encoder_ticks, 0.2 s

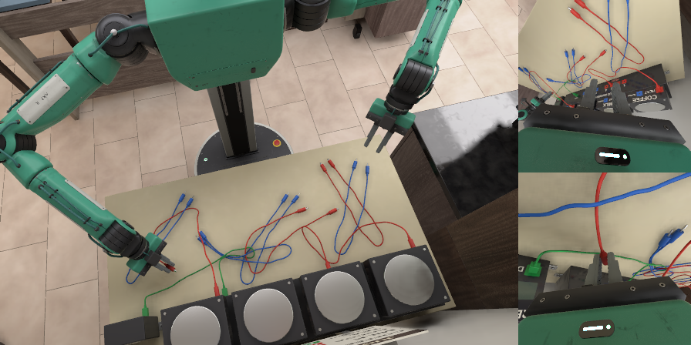R joints 60 64 -88 102 75 -39 -7, 584 -318 51, 35 36 -87, -72 70 0, 11. L joints 82 94 -88 134 91 -56 -7, 432 352 260, 34 -36 -87, 72 69 -1, 26. Torso joints 756. Base. Camera 800 -32 1098, -40 5 -91, 23 97 -4
2734,2781,1049,3210,2903,1605,1967,11,2985,3120,1052,3574,3080,1412,1966,26,756,0,0,2048

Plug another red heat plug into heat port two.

2784,2779,1047,3272,2844,1550,2108,0,2985,3119,1051,3573,3079,1412,1965,26,757,0,0,2048
